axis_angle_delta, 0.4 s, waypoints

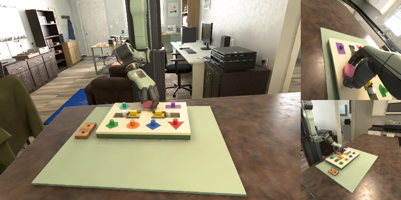R 462 80 64, 0 0 -100, 68 73 0, 57, tips 19 18 149, 30 95 150, 8 94 150, -14 49 80. Base. Camera 1224 211 426, -90 -14 -41, -12 99 -7

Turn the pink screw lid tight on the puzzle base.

position: 0.1 0.1 0.0; rotation: 0.00 0.02 1.00 39.7; thumb: -0.1 -0.1 0.0; index: 0.0 0.0 0.0; middle: 0.0 0.0 0.0; ring: 0.0 0.0 0.0
base: 0.0 0.0 0.0
